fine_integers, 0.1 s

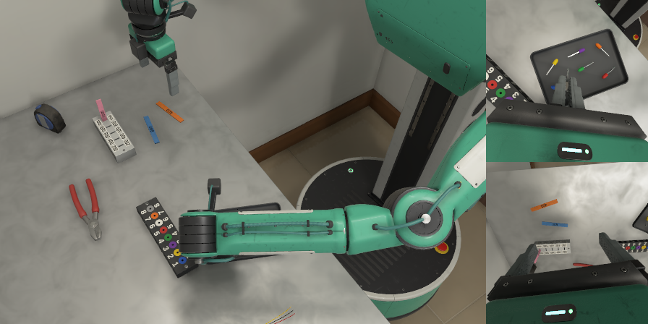R 550 -376 1019, 0 0 -100, 0 100 0, 110. L 633 -39 855, -44 -27 -86, -51 86 0, 7. Camera 937 394 1809, -38 -46 -80, -77 64 0
55008,-37631,101890,10,-31396,-21,11000,63309,-3923,85514,6848,-25209,1972,666

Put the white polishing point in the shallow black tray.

55004,-37647,101882,9,-31405,-8,11000,62373,-3491,85133,6435,-24107,2286,0
